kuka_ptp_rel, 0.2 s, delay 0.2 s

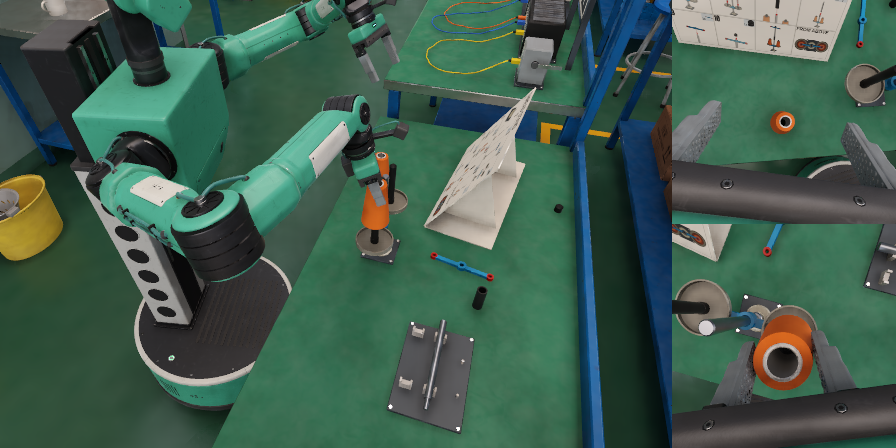R joints 116 39 -103 114 -88 76 62, 568 -126 270, 32 7 -94, 22 -98 1, 48. L joints 90 56 -56 117 -93 95 34, 562 248 372, 47 -21 -86, -42 -91 -1, 108. Torso joints 513. Base. Camera 580 -874 921, -10 70 -71, 99 12 -2

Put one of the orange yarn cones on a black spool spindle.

R: PTP_REL {A1 -1.86, A2 -0.01, A3 -1.16, A4 0.65, A5 -2.64, A6 -1.44, A7 1.22}
R: GRIP(38.1)
